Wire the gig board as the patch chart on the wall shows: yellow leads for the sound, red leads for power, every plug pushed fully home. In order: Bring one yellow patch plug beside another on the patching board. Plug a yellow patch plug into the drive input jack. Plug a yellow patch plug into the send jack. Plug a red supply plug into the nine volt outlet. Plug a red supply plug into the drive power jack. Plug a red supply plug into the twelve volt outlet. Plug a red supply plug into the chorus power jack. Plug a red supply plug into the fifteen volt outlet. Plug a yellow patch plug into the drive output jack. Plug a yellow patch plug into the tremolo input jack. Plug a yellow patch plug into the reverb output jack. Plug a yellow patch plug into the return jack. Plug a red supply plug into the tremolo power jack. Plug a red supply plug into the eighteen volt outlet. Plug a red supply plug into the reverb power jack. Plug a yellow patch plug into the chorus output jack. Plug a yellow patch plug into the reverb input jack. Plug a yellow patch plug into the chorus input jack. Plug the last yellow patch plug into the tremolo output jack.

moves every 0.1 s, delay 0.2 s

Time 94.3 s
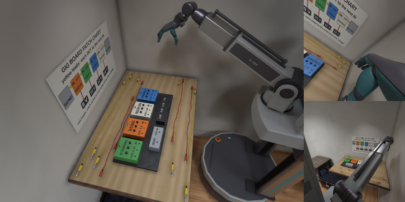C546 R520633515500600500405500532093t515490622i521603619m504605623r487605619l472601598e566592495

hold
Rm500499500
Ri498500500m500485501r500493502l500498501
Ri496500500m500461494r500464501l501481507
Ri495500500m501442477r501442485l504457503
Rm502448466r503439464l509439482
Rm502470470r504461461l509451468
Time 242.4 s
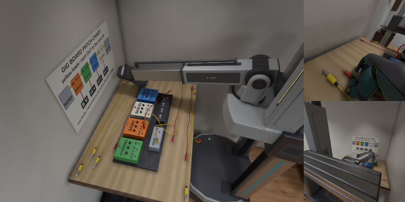C546 R475718513499592539600500502008t517529604i518567605m507536587r492531578l482532571e469666480

R501501503
R502504507
R502507510
R502508510
R502508507
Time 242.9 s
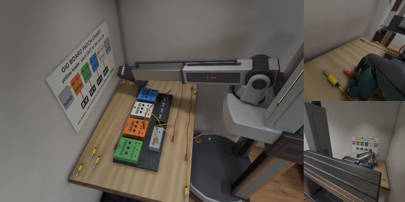C546 R475720515499592539600500502008t517529604i518567605m507536587r492531578l482532571e470668482

R501508504
R500507502
R500506501t501500500
R500506501
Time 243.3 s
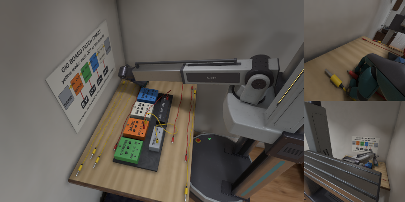C546 R476723517499592539600500502008t517528604i518567605m507536587r492531578l482532571e470670484

Rt501500500i500501501
Rt501501500i500500501
R499504501t500504499i500497499m500499499r500499498l500500499
Rt501507498i501494498m500498496r500499496l501499496
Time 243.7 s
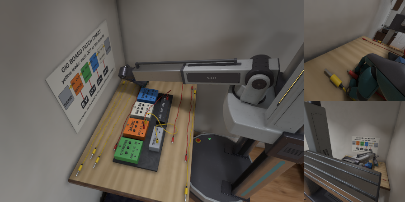C546 R476723517499592539600500502008t518528604i518567604m507536587r492531578l482532571e470670483

Rt501509497i501492497
R500504501t501509497i501493497m500498496r500499496l502499496
R501504502t500500501i499504502m500501503r499501503l500501502
R500500501500500500500t499496502m500501503r499501503l500501502
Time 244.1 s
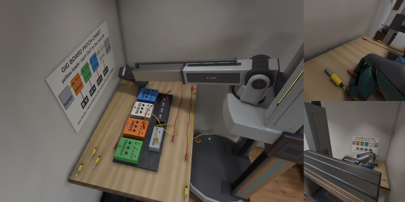C546 R476723517499592539600500502000t518534602i519559602m507534583r492530575l483531566e470670483

Rt499494503i499507504l499501504
Rt499495503i499506503m500501502r500500501
Rt499496502
Ri499505503
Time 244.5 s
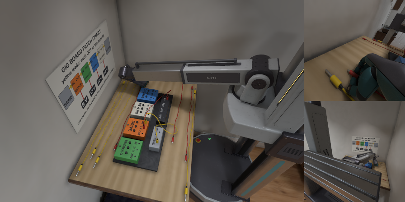C546 R476723517499592539600501502003t518531603i518563604m507535586r491531578l482532569e470670484

Ri499504502
R499501500t500503500i500498500
R500499500t500504500i500496500
R500496500
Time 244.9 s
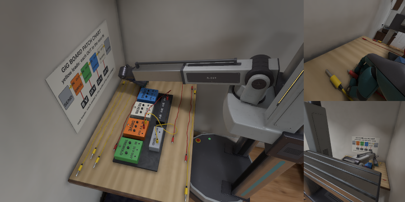C546 R476723517499592539600500502005t518530604i518565605m507536587r491531579l482532570e470670484

R500493501t500504500i501495499
R500494501i501495499
R500497500i501495499
Rt500502500i501495499
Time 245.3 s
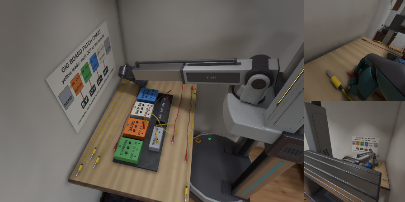C546 R476721517499592539600500502000t518535604i519559604m507536587r491531579l482532570e470668484

Rt500503500i501495499
Rt500504500i500497499
hold
R500499501t500500499i499505501
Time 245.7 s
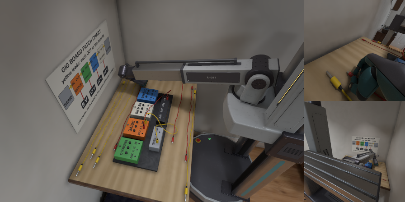C546 R476720517499592539600500502000t518538604i520553603m507536587r491531579l482532570e470668483

R500498501t500495500i499509502
R500497501t500491500i498511502
R500496500t500491500i499510501
R500494500i499506501
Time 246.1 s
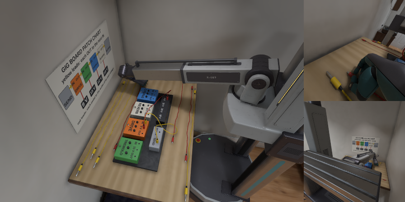C546 R476720517499592539600500502000t518535604i519561604m507536587r491531579l482532570e470667483

R499493500t500497500
R499493501
R500494501
R500494501
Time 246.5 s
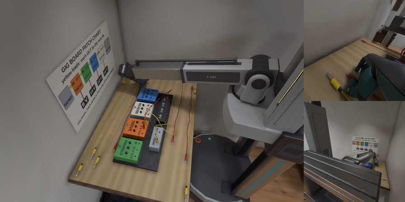C546 R476717517499592539600500502007t518529604i518567605m507536587r491531579l482532570e470665483

hold
R500499500
hold
hold
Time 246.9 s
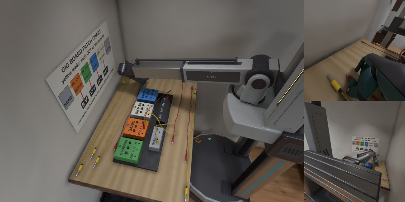C546 R476715517499592539600500502007t518529604i518567605m507536587r491531579l482532570e470663483

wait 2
R500492501502498501500t500498500i500502500
R501487501503494502500t500497500i500503500
R501493500505490502500
R501504500506486501500
R501510500507484500500
